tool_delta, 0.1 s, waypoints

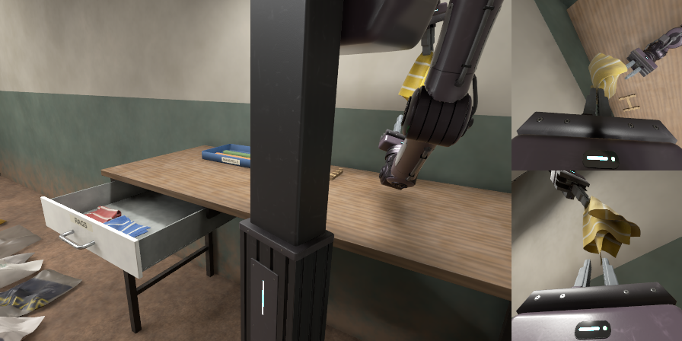R 470 116 950, 35 -67 66, 93 30 -20, 21. L 523 -94 977, 23 97 11, -87 26 -42, 3. Base. Camera 1202, 0 28 96, 100 0 0

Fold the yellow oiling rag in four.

R499498504498503502500 L501500501500500501497 B501500500
